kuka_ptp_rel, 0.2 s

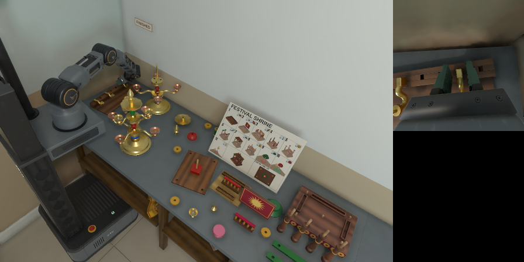R joints -19 75 64 61 55 53, 559 313 824, -16 71 -69, 98 22 0, 31. Torso joints 575. Base. Camera -260 -1022 1879, 57 43 -70, 67 -73 9

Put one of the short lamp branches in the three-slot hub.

PTP_REL {A1 0.00, A2 0.40, A3 -0.36, A4 0.02, A5 0.01, A6 -0.03}
